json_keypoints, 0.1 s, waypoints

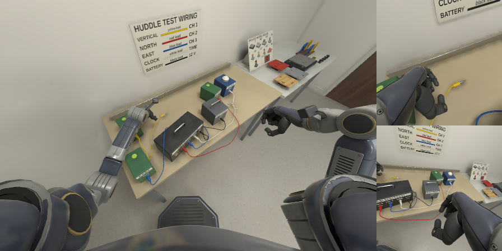R 375 -296 302, 1 34 -94, 100 -2 1, 9, tips 18 30 106, 18 64 108, 6 43 74, -10 40 66, -21 39 60. L 624 206 85, 23 -33 -91, -82 -58 0, 12, tips 18 -28 106, 18 -67 107, 6 -43 74, -10 -40 66, -22 -39 60. Base. Camera 106 -2 699, 58 -1 -81, -2 -100 0
{"right": {"points": [373.9, -337.3, 415.2, 360.9, -296.1, 302.3, 389.7, -296.6, 302.5], "thumb": [17.6, 29.9, 106.3], "index": [17.8, 64.2, 107.9], "middle": [6.5, 43.3, 74.5], "ring": [-9.7, 40.0, 65.8], "little": [-21.3, 39.2, 59.9]}, "left": {"points": [596.1, 246.1, 195.0, 610.6, 196.9, 85.4, 637.0, 215.6, 85.2], "thumb": [17.9, -27.8, 106.2], "index": [17.5, -67.0, 107.2], "middle": [6.4, -43.4, 74.0], "ring": [-9.9, -40.4, 66.0], "little": [-21.5, -39.2, 59.5]}, "base": [0.0, 0.0, 0.000]}

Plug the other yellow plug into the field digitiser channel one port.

{"right": {"points": [373.3, -341.0, 416.7, 358.5, -299.6, 304.1, 387.8, -299.7, 304.0], "index": [17.3, 64.7, 107.1], "middle": [6.5, 43.4, 74.6], "ring": [-9.8, 39.9, 65.8], "little": [-21.1, 39.2, 60.0]}, "left": {"points": [639.4, 225.2, 151.2, 662.4, 177.5, 42.3, 686.0, 199.4, 42.4], "thumb": [17.8, -27.7, 106.2], "middle": [6.4, -43.8, 73.5], "ring": [-9.9, -40.0, 65.9], "little": [-21.2, -38.8, 58.9]}, "base": [-0.4, -0.1, 0.000]}
